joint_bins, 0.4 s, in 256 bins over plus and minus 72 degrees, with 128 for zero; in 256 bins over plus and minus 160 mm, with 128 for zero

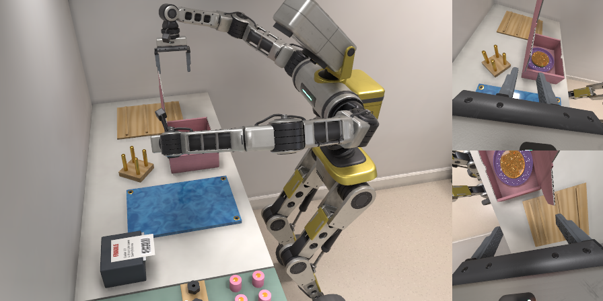R joints 118 52 -103 64 113 -103 -71, 505 -365 262, 2 20 -98, 100 -8 0, 102. L joints 109 23 -126 55 0 65 -88, 580 46 217, -3 -85 -53, -100 3 0, 36. Torso joints 388. Base. Camera 656 1085 934, -19 -78 -59, -97 24 0

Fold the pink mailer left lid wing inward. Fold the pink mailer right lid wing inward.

119 101 131 82 126 123 107 237 128 128 128 128 128 128 128 84 128 128 128 128
